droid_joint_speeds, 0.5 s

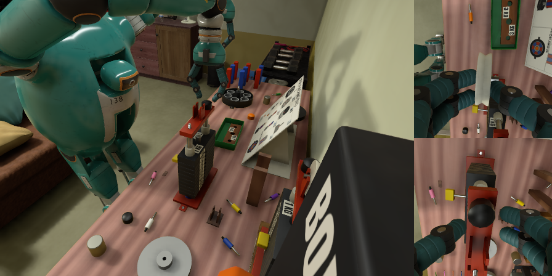R joints 122 34 -91 82 114 -87 61, 462 -1 335, 4 -9 -99, 99 14 3, 33, tips 0 -25 145, 12 25 147, -12 24 147. L joints 130 72 -97 101 -56 93 51, 413 213 416, -4 0 -100, 100 -1 -4, 9, tips 0 13 145, 12 -13 146, -12 -13 146. Torso joints 481. Base. Camera 675 -569 623, -28 75 -60, 93 37 4

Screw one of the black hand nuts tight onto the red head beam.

[-0.16, 0.01, 0.25, -0.01, -0.14, -0.15, -2.16, 0.74, 0.000, 0.000, 0.000, 0.000, 0.000, 0.000, 0.000, 0.000, 0.000, 0.01, 0.01, 0.00, 0.00, 0.00, 0.01, 0.00, 1.00, 0.000, 0.000, 0.000, 0.000, 0.000, 0.000, 0.000, 0.000, 0.000, -0.002, 0.000, 0.000, 0.000]
